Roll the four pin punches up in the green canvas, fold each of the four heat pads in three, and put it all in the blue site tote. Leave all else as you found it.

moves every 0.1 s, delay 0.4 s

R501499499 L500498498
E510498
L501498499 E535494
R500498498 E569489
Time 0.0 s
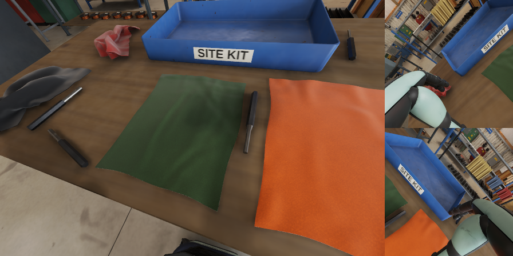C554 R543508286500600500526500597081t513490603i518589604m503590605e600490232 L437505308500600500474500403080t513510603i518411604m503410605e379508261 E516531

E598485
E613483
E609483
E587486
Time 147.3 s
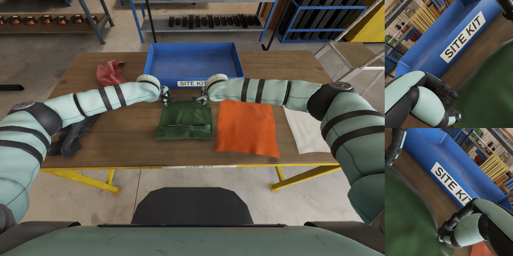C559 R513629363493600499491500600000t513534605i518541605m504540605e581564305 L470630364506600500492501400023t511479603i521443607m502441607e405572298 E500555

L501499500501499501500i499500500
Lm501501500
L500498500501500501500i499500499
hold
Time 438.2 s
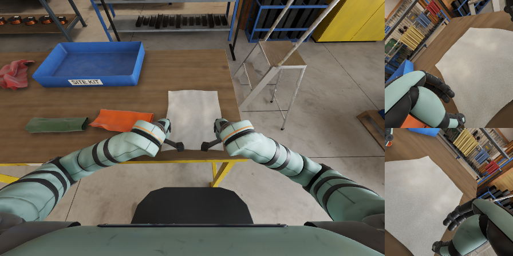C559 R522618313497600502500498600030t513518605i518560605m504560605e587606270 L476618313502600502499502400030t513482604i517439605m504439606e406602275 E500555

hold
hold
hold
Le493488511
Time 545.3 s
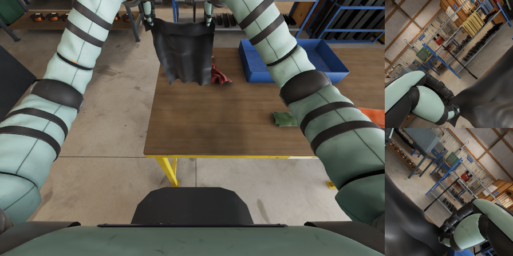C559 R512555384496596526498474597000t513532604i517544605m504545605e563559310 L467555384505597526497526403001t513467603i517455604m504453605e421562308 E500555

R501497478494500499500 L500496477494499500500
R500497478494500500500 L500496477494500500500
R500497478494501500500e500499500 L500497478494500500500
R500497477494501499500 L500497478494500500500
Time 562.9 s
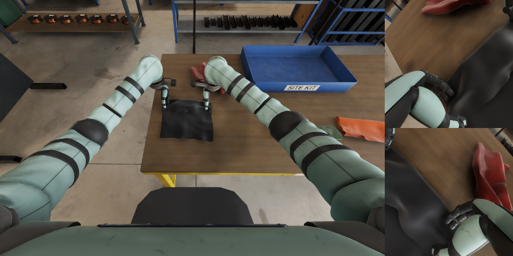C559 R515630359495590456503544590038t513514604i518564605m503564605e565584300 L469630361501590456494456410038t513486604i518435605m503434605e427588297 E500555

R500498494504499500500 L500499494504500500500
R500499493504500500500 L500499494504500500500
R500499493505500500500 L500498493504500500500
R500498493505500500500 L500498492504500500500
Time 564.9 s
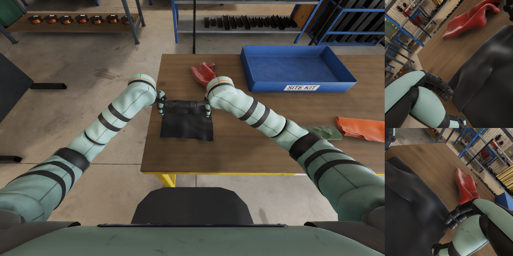C559 R515620344495600492502508600038t513514604i518564605m503564605e580594290 L469620346502600492494492401038t513486604i518435605m504435605e413600282 E500555

hold
hold
L500498500
hold
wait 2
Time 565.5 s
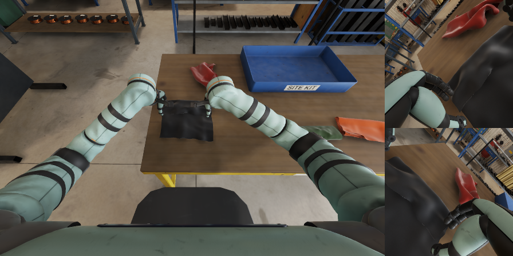C559 R515620344495599491502509600038t513514604i518564605m503564605e580594290 L468620346502600491494491401038t513486604i518435605m504435605e413600282 E500555

R500500494501500500500t500499500i500501500m500501500 L501500494501500500500t500501500i500499500m500499500
R500501488502501499500 L503502489502500500500
R500503483503502499500 L504504484502500500500
R500505480503502500500 L505505481503501500500
R500505479503501500500 L506505480503501500500
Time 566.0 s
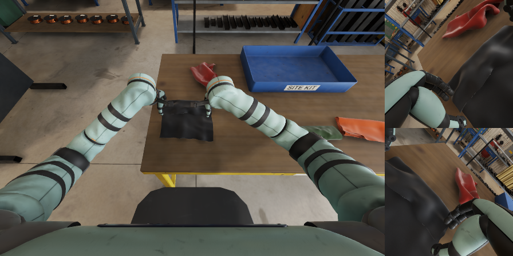C559 R515620344495599491502509600038t513514604i518564605m503564605e580594289 L468620346502600491494491401038t513486604i518435605m504435605e413600282 E500555

R500505479503501499500e503507491 L506505480502501500500
R499506479502502499500 L506506480502501500500
R499506480502502499500 L505506480503501499500
R499504482502501499500 L505505482503500499500
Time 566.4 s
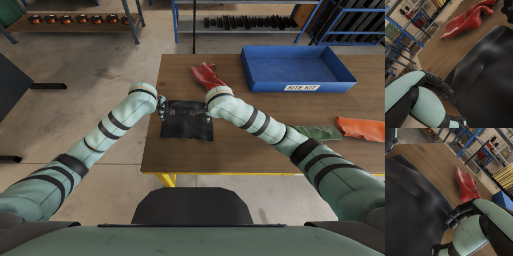C559 R515622337496600495505505600040t513513604i518565605m503565605e581597286 L470622340502600495494495400040t513487604i518434605m504434605e412603277 E500555

R500503484502501500500 L504504485502500500500
R500502488502501500500 L503503489
R500502492 L503501492501501500500
R500501495
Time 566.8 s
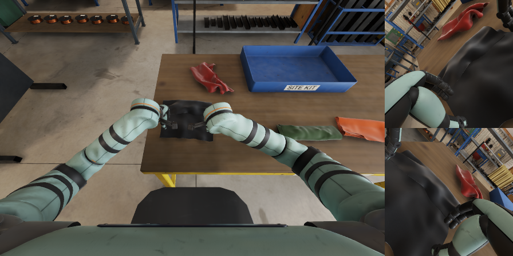C559 R515625329497600500507501600040t513513604i518565605m503565605e582602281 L472625332502600499492499400040t513487604i518434605m504434605e410607271 E500555

L500499498500500500500
hold
hold
Le497496504
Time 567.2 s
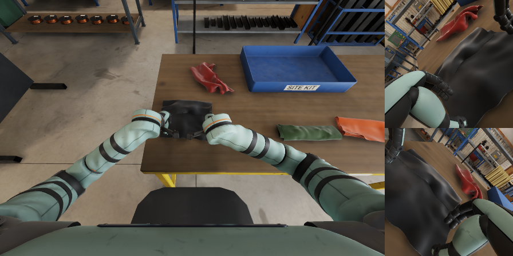C559 R514626324497600502508498600040t513513604i518565605m503565605e582604277 L474626327503600502492502400040t513487604i518434605m504434605e410609268 E500555

L501499499e486485515
Le478472526
Le477464530
Le480460530
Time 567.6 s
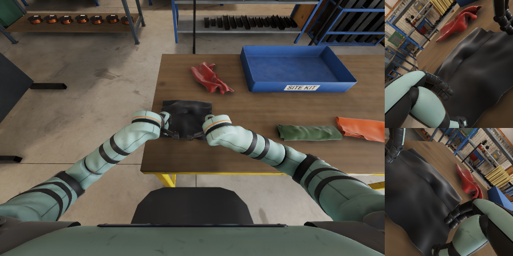C559 R514627323497600502508498600040t513513604i518565605m503565605e582604277 L474627327503600502492502400040t513487604i518434605m504434605e410609267 E500555

Le484459529
Le490470521
hold
L500498499
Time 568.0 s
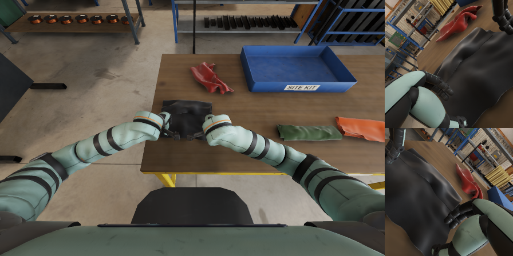C559 R514627323497600502508498600040t513513604i518565605m503565605e582605277 L474627327502600502492502400040t513487604i518434605m504434605e403598277 E500555

hold
hold
Re502496504
Re508484515
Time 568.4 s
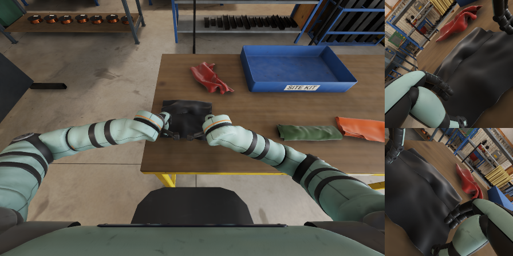C559 R514627323497600502508498600040t513513604i518565605m503565605e582605277 L474627327502600502492502400040t513487604i518434605m504434605e398586285 E500555

Re513472526
Re512466529
Re509463529
Re506462527
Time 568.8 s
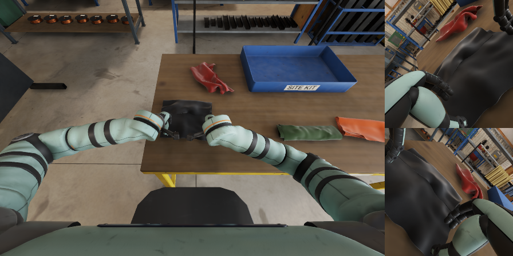C559 R514627323497600502508498600040t513513604i518565605m503565605e583604278 L474627327503600502492502400040t513487604i518434605m504434605e398586285 E500555

Re503474518
hold
R500498499500500500500
L500498499
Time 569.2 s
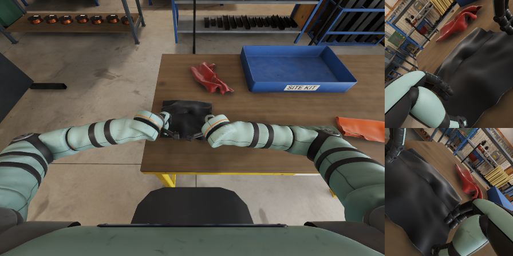C559 R514627323497600503508498600040t513513604i518565605m503565605e588590289 L474627327503600502492502400040t513487604i518434605m504434605e398586285 E500555

hold
L500499499
R500500499 L500501499
R500503500 L500503500
R500505500 L499505500
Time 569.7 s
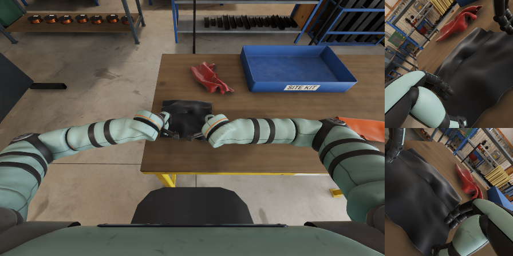C559 R514627323497600502508498600040t513513604i518565605m503565605e589584294 L474627327503600502492502400040t513487604i518434605m504434605e398586285 E500555

R500506499 L499506500
R499507499 L499506500
R499507500 L499506500500500501500
R500506500499500500500 L499506500
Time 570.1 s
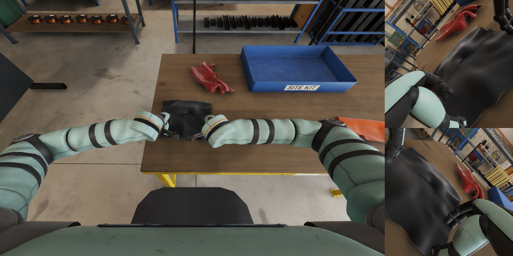C559 R514628324497600502508498600040t513513604i518565605m503565605e589584293 L474628327503600502492502400040t513487604i518434605m504434605e398586285 E500555

R500504500 L500505500
R500503499 L500503500
R500502499 L500501500
hold
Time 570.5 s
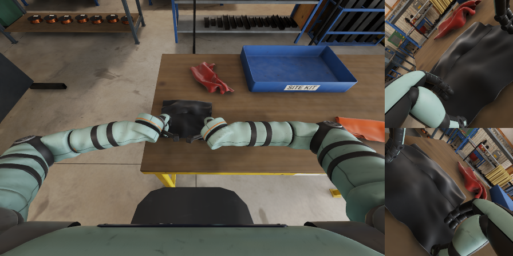C559 R514631324497600502508498600040t513513604i518565605m503565605e588586293 L473631328502600502492502400040t513487604i518434605m504434605e398587284 E500555

L500499499
hold
hold
hold
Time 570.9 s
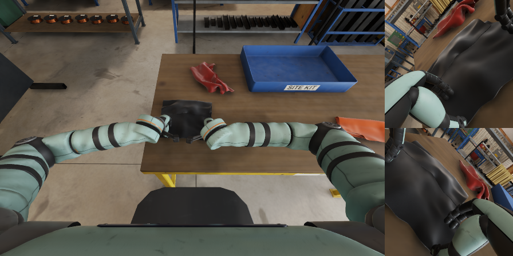C559 R514633324497600501508499600040t513513604i518565605m503565605e588586292 L473633328502600502492502400040t513487604i518434605m504434605e398588283 E500555

R500500499 L500500499
R500501499 L500501499
R500501499 L500502499
R500501499 L501502499
L501503499
R500501500
R500502500 L500502500
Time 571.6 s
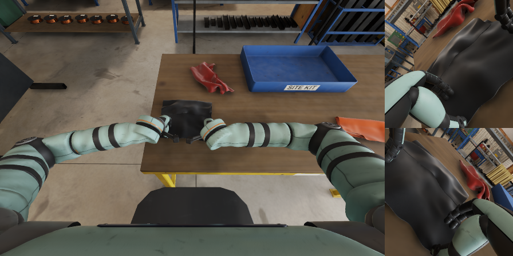C559 R514634324497600501508499600040t513513604i518565605m503565605e588586292 L473634328502600502492502400040t513487604i518434605m504434605e398588283 E500555

hold
hold
hold
Lt501500501
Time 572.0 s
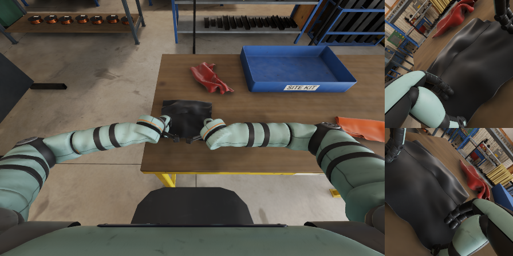C559 R514634325497600501508499600039t512513604i518565605m503565605e588587293 L473634328502600501491501400040t512487604i518434605m503434605e398588284 E500555

R501502499501500499500
Rt501499501m500501501 L500502499
hold
R500502500t500502500i500497500m500497500 Lt501497500i500504500m500503500
R500502500t500508500i500491500m500491500 Lt500491500i500509500m500509500
Rt500512500i500489500m500488500 Lt500488500i500512500m500512500
R501501500i500489500m500488500 L500502500t500488500i500512500m500512500
